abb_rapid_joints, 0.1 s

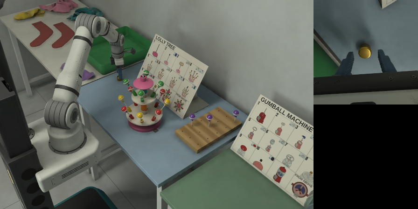R joints -35 49 84 0 47 -120, 568 361 43, 0 0 -100, -42 -91 0, 53. Torso joints 469. Base. Camera -301 -1086 1191, 48 60 -64, 78 -62 0
MoveAbsJ [-35.4,49.2,84.0,0.0,47.0,-120.0], vmax, fine, tool0;
g_MoveTo 52.6;
Set_torso [468.5];
Set_base [0.0,0.0,0.0];

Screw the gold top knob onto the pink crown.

MoveAbsJ [-35.5,50.8,84.0,0.0,45.2,-119.9], vmax, fine, tool0;
